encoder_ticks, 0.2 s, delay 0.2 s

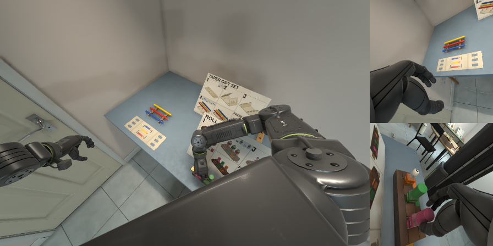R joints 48 49 -98 110 87 -72 -109, 237 -172 94, 0 2 -100, -97 23 0, 32, tips 13 17 105, 20 62 105, 6 62 105, -9 34 56, -18 33 50. L joints 110 78 -125 135 52 -49 52, 423 241 320, 0 0 -100, -94 33 0, 36, tips 13 -15 104, 20 -63 105, 6 -63 105, -8 -34 55, -18 -32 50. Torso joints 939. Base. Camera 120 -28 758, 53 -22 -82, -38 -92 0
2599,2609,936,3304,3034,1223,808,32,13,17,105,20,62,105,6,62,105,-9,34,56,-18,33,50,3298,2938,620,3590,2639,1491,2636,36,13,-15,104,20,-63,105,6,-63,105,-8,-34,55,-18,-32,50,939,0,0,2048

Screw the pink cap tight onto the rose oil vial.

2821,2430,641,3305,3024,1180,612,32,13,17,105,20,62,105,6,62,105,-9,33,56,-18,33,50,3298,2939,620,3592,2637,1490,2638,36,13,-15,104,20,-64,105,6,-63,105,-8,-34,55,-17,-32,50,939,0,0,2048
